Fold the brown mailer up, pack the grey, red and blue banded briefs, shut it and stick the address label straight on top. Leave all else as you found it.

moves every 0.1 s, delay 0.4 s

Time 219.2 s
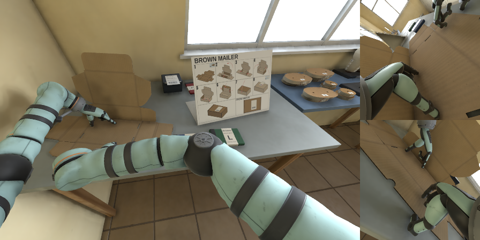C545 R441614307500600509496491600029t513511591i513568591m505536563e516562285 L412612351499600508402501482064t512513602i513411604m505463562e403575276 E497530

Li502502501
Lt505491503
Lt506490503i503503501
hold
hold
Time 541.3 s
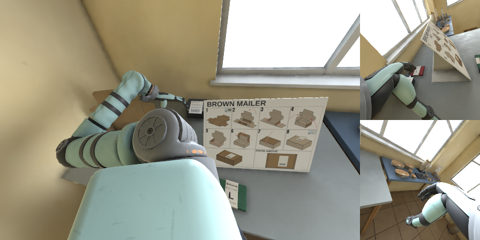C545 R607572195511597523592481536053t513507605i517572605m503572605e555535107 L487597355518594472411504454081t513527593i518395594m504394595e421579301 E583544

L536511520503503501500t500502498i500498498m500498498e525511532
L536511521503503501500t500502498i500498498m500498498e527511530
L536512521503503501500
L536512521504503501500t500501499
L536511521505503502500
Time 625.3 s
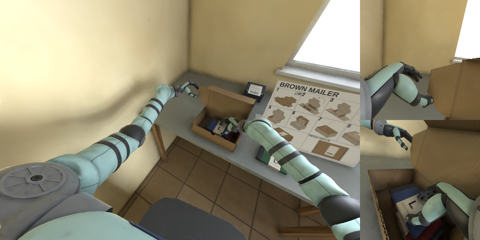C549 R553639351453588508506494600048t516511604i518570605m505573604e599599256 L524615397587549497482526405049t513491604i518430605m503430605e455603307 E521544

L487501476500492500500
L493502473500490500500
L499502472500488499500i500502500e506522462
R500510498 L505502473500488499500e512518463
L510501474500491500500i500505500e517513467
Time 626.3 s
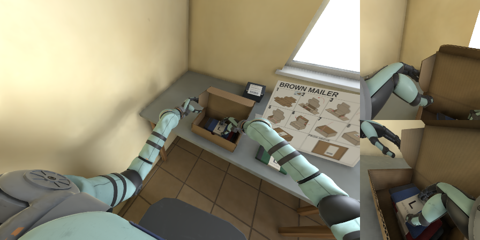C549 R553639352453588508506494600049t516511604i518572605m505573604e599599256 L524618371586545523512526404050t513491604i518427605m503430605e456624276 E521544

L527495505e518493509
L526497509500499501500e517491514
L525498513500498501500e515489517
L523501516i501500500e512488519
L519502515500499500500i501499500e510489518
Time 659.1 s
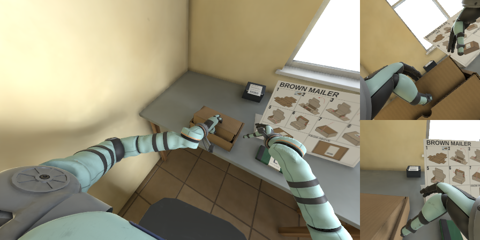C549 R581624337457572554578499563081t513490603i518589604m503589606e596616229 L542625344546582534452555432043t513487604i518433605m503431606e437606303 E521544

R504492496 L496504495492500505500t499509500i501491500m500493500
R505492495 L496505495492500505500t500504500i500498500m500497500
R505491495 L497506496493500506500t500508500i500494500m500493500
R504491496 L497508496493500505500t500504500i500498500m500496500
R504492496 L497511496494500504500t500508500i500494500m500491500
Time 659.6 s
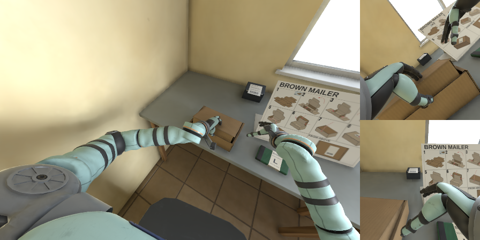C549 R582619336456572554577500564081t513490603i518589604m503589606e600614228 L540626341536591521447538424053t513491604i517428605m503425605e438602308 E521544

R504492496 L498513497496500503500
R503494497 L499508498m500495500
L499502499i500499500
Lm499500500
Lm500501500
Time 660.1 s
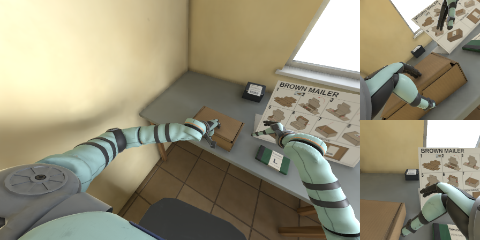C549 R586615333456572554577500564081t513490603i518589604m503589606e602613227 L539632338527596508444522420073t513502605i517419606m504413605e439600309 E521544

Lm499502500
Lm499503501
L499496500t500499500i500501500m500504501
L499481503500501500500m500506501
L500466506500503500500t500496500i500504500m500505500
L500464512501504500500t500497500m500504500
L501468517502504499500t500495500i500504500m500504500
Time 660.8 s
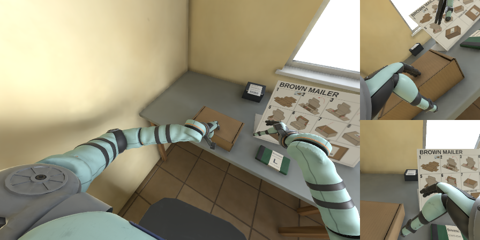C549 R586614333456572554577500564081t513490603i518589604m503589606e603612227 L538633338526596507444521420078t513504604i517417606m503412605e439601308 E521544

L501471518502505498500i500503500m500505500e498478515
L501473517502504498500m500505500e498479513
L500483510501502499500t500496500m500501500
R499498499 Lt500488500i500507500m500503500
L499498499t500501500i501500500m500501500
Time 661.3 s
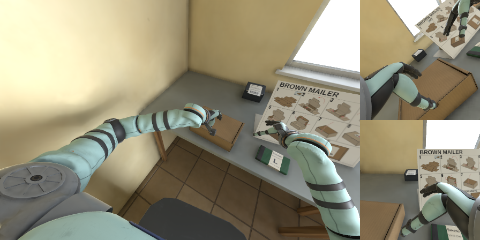C549 R586614333456572554577500564081t513490603i518589604m503589606e603612227 L539618344528596507439523424066t513499605i517422606m504419605e439593314 E521544

Lt500504500i500498500
R499498498t500502501i500497501m500498500 L499498500501500499500t500504500i500498500m500502500
R497492492499495496500t500507502i500495502 L497496503505500497500
R494486486497489492500t500502501i500498501 L495494506509499495500t500498500m500502500
R493484483497487490500t500504501i500497501 L495492508510499495500t500497500i500501500
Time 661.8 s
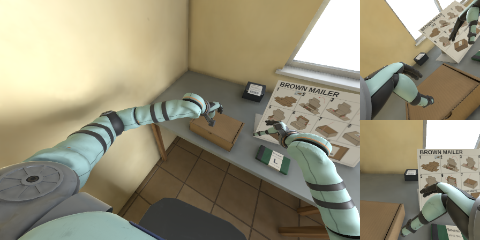C549 R586614333456572554577500564081t513490603i518589604m503589606e603612227 L539612348529595507437525426056t513494605i518426606m504424605e438587318 E521544

R493484483497487489500t500515502i499489502m500495500 L495492508510499494500t500486499i500508500m500505499
R493484483497487489500t500503500i500497500m500496500 L494493508511499494500t500497500i500503500m500504500
R492483483497487490500t500501499i500499499m500496500 L494493508511498494500t500499500i500503500m500504500
R492483483497487490500t500497498i500501498m500496499 L494493508510498494500t500498500i500501500m500501500
R493484483496487490500t500503500i500499500m500498500 L495493508510499494500t500490499i500506500m500503500
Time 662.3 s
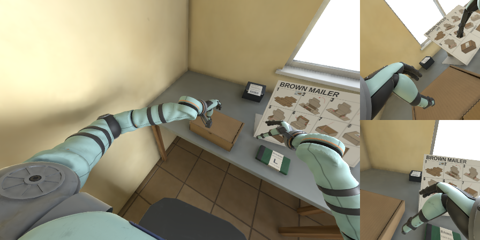C549 R584609327458579545566493575079t513495605i518585606m503587606e608609225 L537609352535591520440538430056t513494605i518425606m504426605e435589316 E521544

R493484483496487490500t500519500i500488501m500493500 L495493508511499494500t500499500i500503500
R492484483497487490500t500503500i500496500m500496500 L495493508511498494500t500494499i500505499m500504499
R492484483497487490500t500499499m500495500 L494493508511498494500t500503500i500502499m500503500
R493483483497487490500t500501500i500501500m500498500 L494492509511499494500t500500501i500503500
R492484483496487490500t501517498i500491500m500494500 L495493509510499494500t500499500m500500501
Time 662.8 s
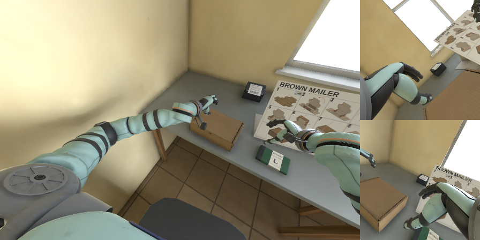C549 R581601317466589530544487589066t513501605i518579606m503581605e617600224 L535606357544581538447558438040t513484604i518433606m504431605e431594312 E521544

R493485484497488490500t500501500i500497500m500496500 L495494508510499495500t501490499i500506500m500502500
R496490490498493494500t500510498i500491499m500493499 L497495504506499497500t500498500i500501500m500501500
Rt499491500i500503499m500499500 Lt500503500i500499500m500502500
Ri500503500m500501500
hold
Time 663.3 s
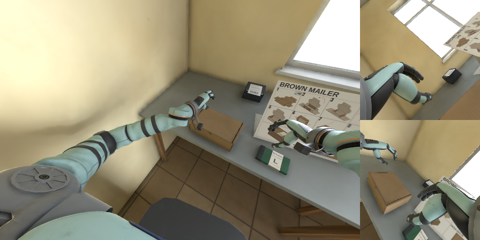C549 R577594308478596518518485597044t513515604i518570606m503573605e624589225 L532602363551567554455574450036t513484605i518437605m504434605e429601306 E521544

hold
hold
R498498499
hold
hold
hold
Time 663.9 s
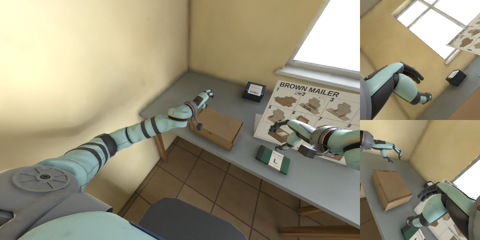C549 R577592306481597516514486598052t512507604i518572606m503572605e626585225 L532602364551564557457577452035t513485604i518437605m504437605e430602304 E521544

B502501497
R499498499 B510505490
B521510479
B531515469
B540519460
B548523452
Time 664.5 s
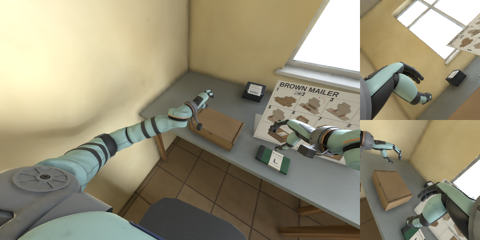C549 R577592306481597516514486598052t512507604i518572606m503572605e626585226 L532601364551564557457577452036t513485604i518437605m504437605e430602305 E521544

B553525446
B556525443
L500498499501500500500 B558525442
B556525443
B553524447
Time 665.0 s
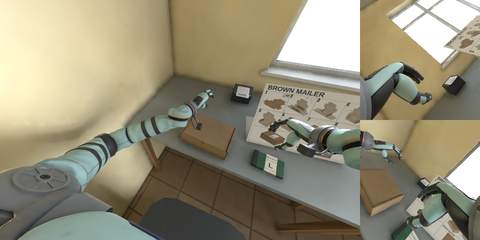C549 R577592306481597516514486598052t512507604i518572606m503572605e626585227 L532602364551564557457577452036t513485604i518437605m504437605e432602310 E521544

B548522452
B539519460
B530515469
B520510480
B509504491
